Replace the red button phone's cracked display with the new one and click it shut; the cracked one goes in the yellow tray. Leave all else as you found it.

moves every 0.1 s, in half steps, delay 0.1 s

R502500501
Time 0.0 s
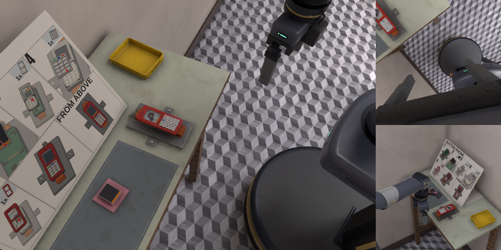C559 R547614354499600500565500576110e628530347

B503502505
B510506519
B519512536
B527518551
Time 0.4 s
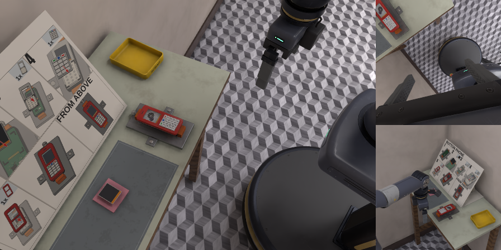C559 R543614351499600500562500578110e625530347

R497500501 B532522560
B533523562
B531521558
B525517548
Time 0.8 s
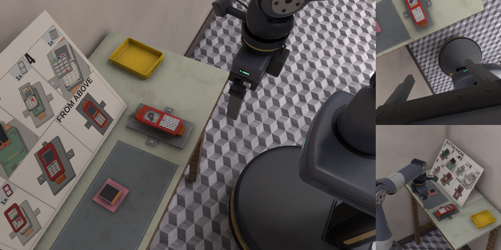C559 R525614334500600500548500588110e608530344

B517511534
B508505515
hold
hold
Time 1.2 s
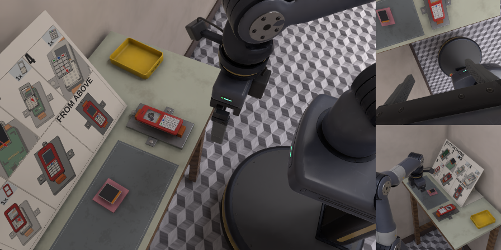C559 R519614325500600500540500592110e598530341

hold
hold
R483514515500500500460
R463530530500500500460
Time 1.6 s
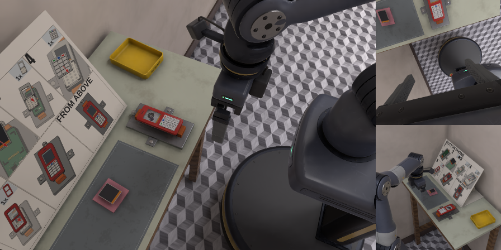C559 R518614325499600500540500592110e598530341

R445544542500500500460
R437552547500500500460
R432556550
R431556552
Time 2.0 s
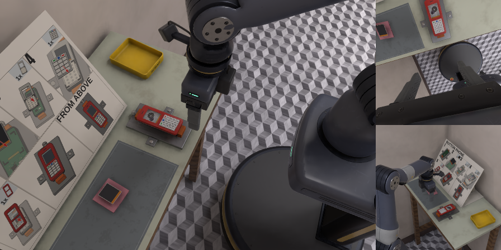C559 R506624334500600500540500592076e585532341

R433556551499498502500
R435558550
R437564547
R446570541
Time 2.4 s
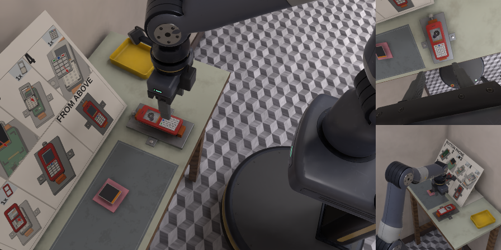C559 R491637345500600499539501592059e567538343

R463566530
R477556520
R489536509
R498522503
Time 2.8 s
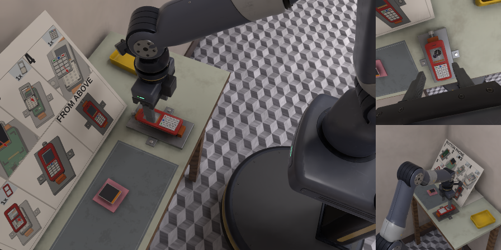C559 R483651351500600499539500592059e554546346

R502510501
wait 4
R503498499
R503496499
hold
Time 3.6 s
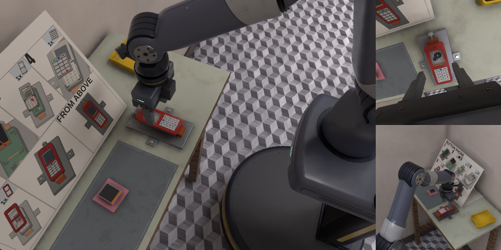C559 R482653351500600500539500592059e552547346

hold
hold
R504508501
R506520502
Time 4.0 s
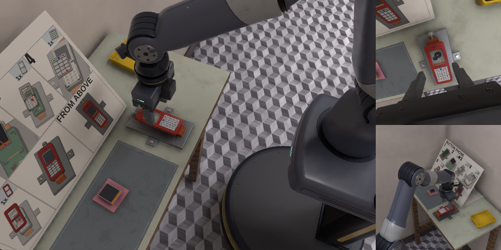C559 R482653351500600500539500592059e552547346

R506530502500502500500
R506536502501504498500
R506532502
R504524501
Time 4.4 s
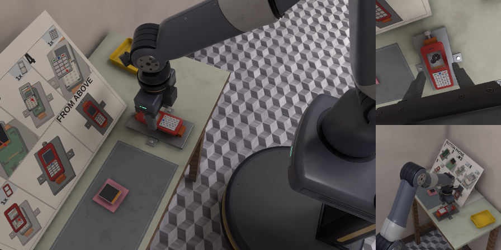C559 R483660351501600500541500591059e550549346

R502514501
R502510501
hold
hold
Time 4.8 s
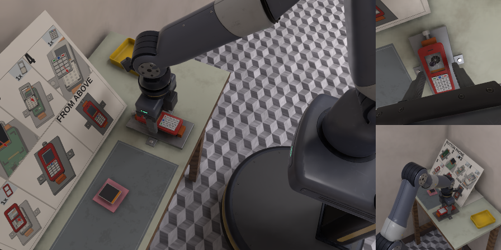C559 R483664351501600500541500591059e548550347

R502498501499500502478
hold
R502498501500500500500
hold
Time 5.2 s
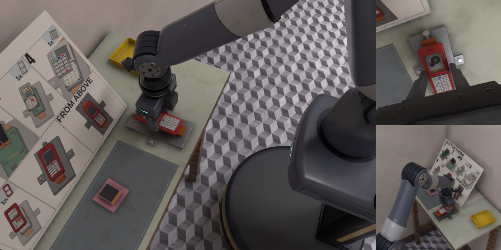C559 R483664351500600500541500591047e548550347

hold
hold
R502492501
R501482498
R499472494
